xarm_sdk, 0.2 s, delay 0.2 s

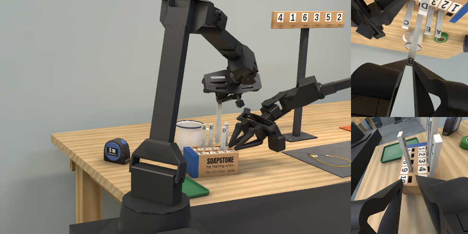R 431 89 71, -11 83 -55, 99 13 0, 24. L 464 123 200, 81 -11 -57, 13 99 0, 11. Camera -803 823 498, 89 -40 -24, -40 -91 3
right.set_servo_cartesian([431.3, 88.6, 71.1, 179.7, -56.9, 97.8])
right.set_gripper_position(311)
left.set_servo_cartesian([463.6, 123.2, 200.1, 179.9, 55.3, 172.3])
left.set_gripper_position(141)

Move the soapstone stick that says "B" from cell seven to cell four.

left.set_servo_cartesian([463.5, 122.1, 196.7, 179.8, 55.3, 172.2])
left.set_gripper_position(80)
